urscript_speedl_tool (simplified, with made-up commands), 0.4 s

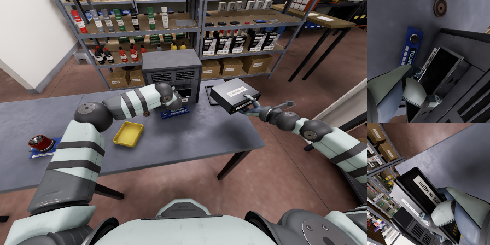R 280 386 444, -47 -29 83, -17 96 23, 47, tips 13 25 103, 25 85 105, 4 85 105, -11 85 103. L -54 435 552, -1 -4 100, -2 -100 -4, 48, tips 13 -12 104, 17 -72 105, 3 -73 105, -10 -74 102. Base. Camera 568, 0 79 61, 100 0 0

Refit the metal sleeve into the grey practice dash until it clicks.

right: speedl(in_tool([0.000, 0.000, 0.000, 0.00, 0.00, 0.00]), a=5)
right: rq_move(154)
right: set_thumb([0.000, 0.000, 0.000])
right: set_index([0.000, 0.000, 0.000])
right: set_middle([0.000, 0.000, 0.000])
right: set_ring([0.000, 0.000, 0.000])
left: speedl(in_tool([0.000, -0.001, 0.002, 0.00, 0.00, 0.00]), a=5)
left: rq_move(148)
left: set_thumb([0.000, 0.000, 0.000])
left: set_index([0.000, 0.000, 0.000])
left: set_middle([0.000, 0.000, 0.000])
left: set_ring([0.000, 0.000, 0.000])
set_base([0.000, 0.000, 0.000])
